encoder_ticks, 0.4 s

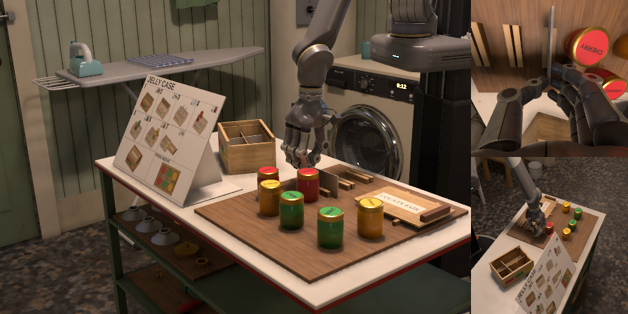R joints -40 47 -12 106 11 28 -10, 523 270 75, 7 2 -100, 95 31 8, 1, tips 0 -14 175, 30 10 178, 0 10 178, -30 7 178. Torso joints 835. Base. Camera 1110 1615 610, -27 -91 -33, -95 29 -4
1595,2585,1917,3258,2177,2368,1938,1,0,-14,175,30,10,178,0,10,178,-30,7,178,835,0,0,2048

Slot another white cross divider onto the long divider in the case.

1613,2583,1917,3264,2182,2364,1916,0,0,-3,171,30,4,176,0,5,176,-30,3,175,835,0,0,2048
